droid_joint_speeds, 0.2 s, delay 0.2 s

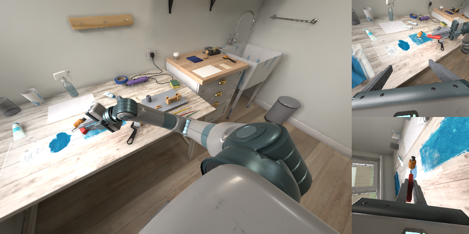R joints 41 23 -41 125 -145 71 110, 639 13 132, 64 62 -46, -33 -32 -89, 17. L joints 23 63 1 116 -82 77 -2, 563 359 184, 45 -63 -63, -62 -73 30, 128. Torso joints 603. Base. Camera 113 -54 549, 50 -48 -72, -69 -72 0

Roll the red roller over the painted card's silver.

[0.07, -0.70, -0.10, -0.41, -0.52, 0.42, 0.73, 1.00, 0.00, 0.00, 0.00, 0.01, 0.00, 0.00, 0.01, 0.00, 0.001, 0.000, 0.000, 0.00]
